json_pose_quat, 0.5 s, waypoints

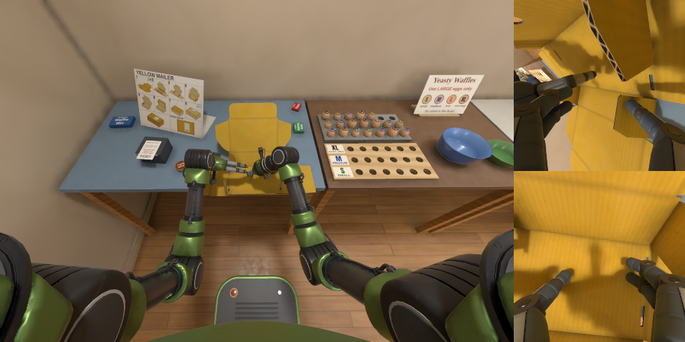R 596 -25 854, 41 3 -91, 23 -97 8, 78, tips 0 -50 146, 12 46 147, -12 45 146. L 594 84 897, 29 -69 -66, 50 70 -51, 76, tips 0 47 146, 12 -46 147, -12 -47 147. Base. Camera 107 1 1574, 57 0 -82, 0 -100 0
{"right": {"position": [0.596, -0.025, 0.854], "rotation": [0.013, 0.969, 0.122, 0.212], "gripper": 0.078, "thumb": [0.000, -0.050, 0.146], "index": [0.012, 0.046, 0.147], "middle": [-0.012, 0.045, 0.146]}, "left": {"position": [0.594, 0.084, 0.897], "rotation": [0.236, 0.192, 0.891, -0.336], "gripper": 0.076, "thumb": [0.000, 0.047, 0.146], "index": [0.012, -0.046, 0.147], "middle": [-0.012, -0.047, 0.147]}, "base": [0.000, 0.000, 0.000]}

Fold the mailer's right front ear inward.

{"right": {"position": [0.546, -0.075, 0.954], "rotation": [0.149, 0.757, 0.445, 0.455], "gripper": 0.076, "thumb": [0.000, -0.048, 0.145], "index": [0.012, 0.046, 0.146], "middle": [-0.012, 0.046, 0.146]}, "left": {"position": [0.580, 0.076, 0.905], "rotation": [0.236, 0.193, 0.891, -0.336], "gripper": 0.075, "thumb": [0.000, 0.046, 0.146], "index": [0.012, -0.046, 0.146]}}
